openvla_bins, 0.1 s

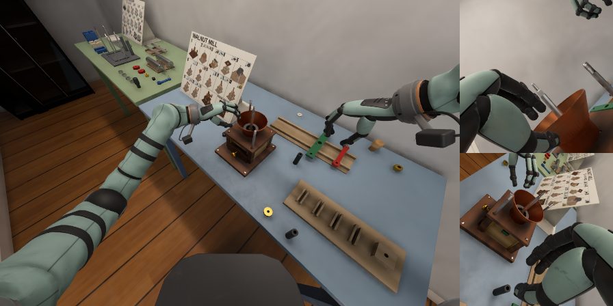R 249 -37 355, 1 59 81, -57 -66 49, 23, tips 13 22 104, 18 57 105, 3 57 105. L 13 -108 513, 72 28 63, -64 61 46, 27, tips 13 -19 105, 17 -59 106, 3 -59 105. Base. Head 0 43. Camera 514, 0 -60 -80

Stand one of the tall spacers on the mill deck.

128 130 146 128 131 131 107 128 128 128 128 128 128 128 128 128 118 123 125 125 119 137 85 128 128 128 128 128 128 128 128 128 128 128 128 128 128
